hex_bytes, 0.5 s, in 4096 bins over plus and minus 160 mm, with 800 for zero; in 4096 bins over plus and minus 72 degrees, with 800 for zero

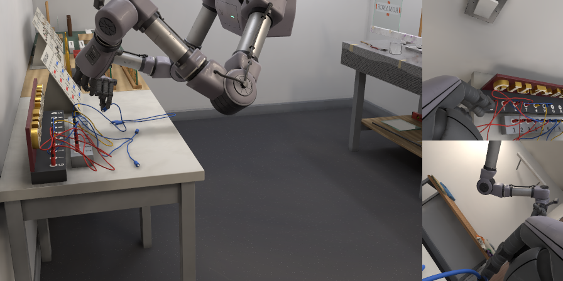R -351 491 1714, 6 75 -65, 48 -60 -64, 0, tips 13 35 124, 21 57 127, 5 44 68, -12 41 60, -27 39 54. L -283 279 1350, 10 46 88, 81 -55 20, 96, tips 15 12 123, 26 -105 124, 5 -106 125, -16 -106 122, -40 -102 103. Base. Camera 648, 0 34 94, 100 0 0

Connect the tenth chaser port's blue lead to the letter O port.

4E273B8288CE84AB49FFF80181A7FC8007DC7F180080D7EE80080D7F27FC80F7FD800800800800800800000800800800800800800800800800800800800800800800800800800
